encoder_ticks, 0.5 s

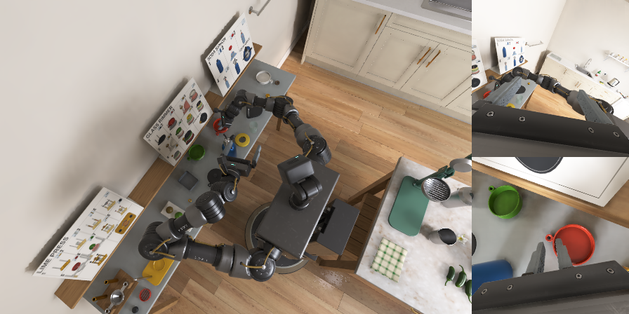R joints 58 41 -54 72 -64 -16 -115, 671 -322 893, 41 32 -86, 61 -79 0, 22. L joints 106 22 -53 140 -52 -18 -27, 326 -82 1391, 17 -97 -18, -96 -21 20, 110. Torso joints 784. Base. Camera 95 249 2250, 25 -30 -92, -85 -51 -7
2707,2518,1437,2864,1324,1867,738,22,3254,2295,1445,3636,1460,1843,1738,110,784,0,0,2048

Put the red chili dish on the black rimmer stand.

2681,2509,1424,2832,1366,1873,701,22,3253,2295,1445,3635,1461,1844,1737,110,784,0,0,2048
